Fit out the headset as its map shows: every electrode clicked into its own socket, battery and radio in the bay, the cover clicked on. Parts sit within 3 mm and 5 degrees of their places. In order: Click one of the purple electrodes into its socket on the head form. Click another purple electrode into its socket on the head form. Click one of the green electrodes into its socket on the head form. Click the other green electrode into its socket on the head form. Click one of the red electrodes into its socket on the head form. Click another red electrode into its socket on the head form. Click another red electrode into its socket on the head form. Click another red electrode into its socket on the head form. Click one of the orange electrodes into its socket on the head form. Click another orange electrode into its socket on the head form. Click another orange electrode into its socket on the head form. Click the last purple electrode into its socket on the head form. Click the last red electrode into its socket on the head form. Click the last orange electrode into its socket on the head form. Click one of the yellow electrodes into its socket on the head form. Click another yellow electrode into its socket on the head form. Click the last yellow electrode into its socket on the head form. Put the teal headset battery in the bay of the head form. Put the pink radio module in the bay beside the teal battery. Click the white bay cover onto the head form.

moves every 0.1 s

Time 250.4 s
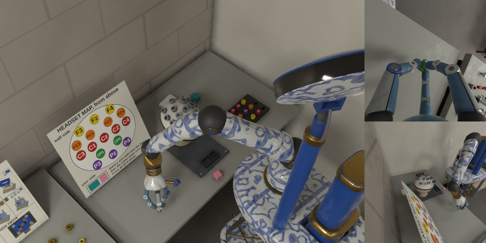C553 R475877440507587452425473440014t500482647i508505644m485510647e525764457

R501500496520500504500
R501500495519500504500t500509496i499500500m507489495
R501500495519500505500
R501499496519500505500
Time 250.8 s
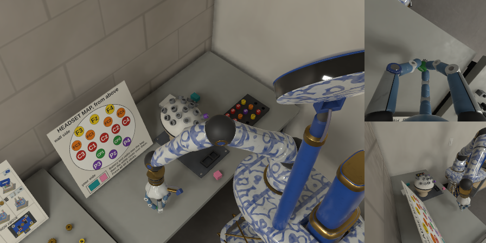C553 R476878439501598479426487434014t500482647i508505644m485509647e530758442

R502500496519500504500
R502501495520500504500
R501501495520500505500
R501502495520500505500
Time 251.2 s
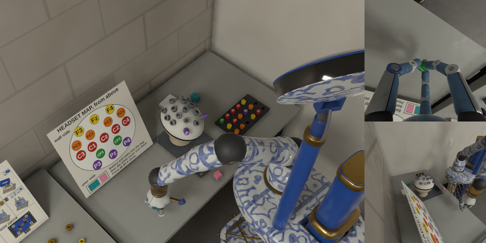C553 R476878438495600507426501432014t500482647i508505644m485509647e536758423

R501505496520500505500
R501508496519500505500
R501511497517500504500e515531455
R501514498513500503500e512531464
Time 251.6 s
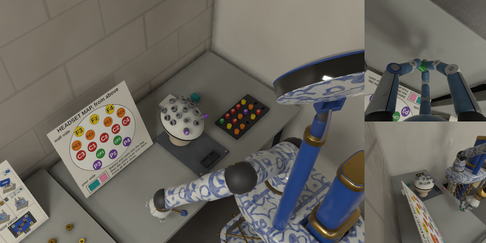C553 R476881438489594533426514434014t500482647i508505644m485509647e542768404

R500514499508500502500
R501510500504500501500
R501505500502500501500
Ri501500500
